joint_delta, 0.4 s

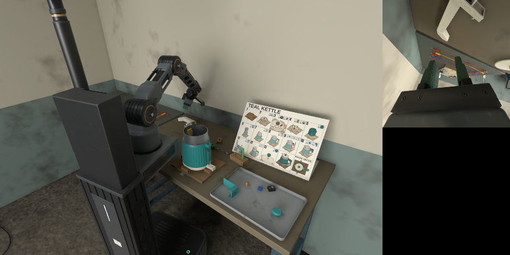R joints -3 57 75 49 44 38, 653 131 160, 20 53 -82, -90 -24 -37, 37. Torso joints 590. Base. Camera -554 -617 736, 76 45 -47, 48 -87 -6

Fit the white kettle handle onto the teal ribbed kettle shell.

R495699284606526816500 B500500500
